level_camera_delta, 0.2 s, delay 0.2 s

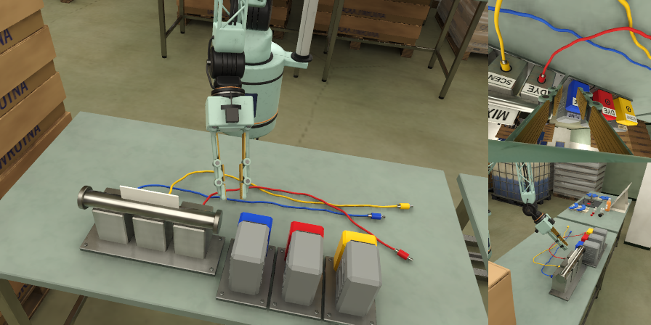R 22 745 764, 10 71 -70, 99 2 16, 39. Camera 866, 4 65 76, 100 -7 0

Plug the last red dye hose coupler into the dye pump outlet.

R605503483500480498500
